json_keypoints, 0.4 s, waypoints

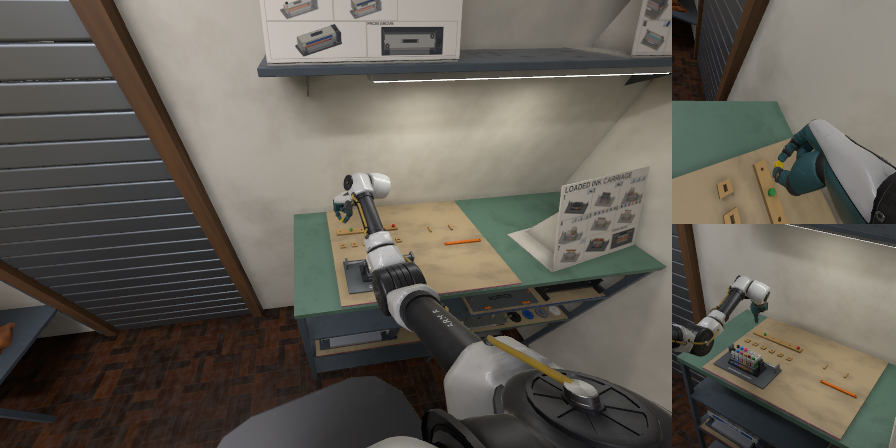R 662 -245 97, 4 2 -100, 87 50 4, 1, tips 15 35 124, 16 58 124, 7 44 63, -10 42 56, -22 41 51. Base. Camera 78 -29 665, 69 -22 -69, -31 -95 0
{"arm": {"points": [657.3, -246.3, 216.5, 653.1, -249.8, 96.2, 671.5, -239.3, 97.1], "thumb": [15.3, 34.9, 123.9], "index": [16.0, 57.9, 124.5], "middle": [6.7, 44.2, 63.1], "ring": [-10.3, 41.8, 56.1], "little": [-21.8, 41.4, 51.1]}, "base": [0.0, 0.0, 0.000]}

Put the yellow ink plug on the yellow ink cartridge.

{"arm": {"points": [559.3, -285.8, 244.4, 555.0, -288.6, 124.1, 572.4, -278.8, 124.9], "thumb": [16.4, 43.6, 120.9], "index": [17.4, 50.0, 122.0], "middle": [6.6, 44.2, 63.0], "ring": [-10.6, 42.1, 55.7], "little": [-21.2, 40.9, 51.8]}}
